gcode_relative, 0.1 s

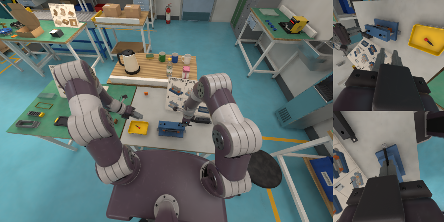R 397 -85 157, -4 0 -100, -98 20 4, 5. L 379 226 237, 11 -63 -77, 16 78 -61, 24. Base. Camera 13 9 913, 54 6 -84, 10 -99 0

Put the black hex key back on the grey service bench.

T1 G91 G1 X1.6 Y6.1 Z9.3 A2.6 B-0.7 C-4.0 S0.0
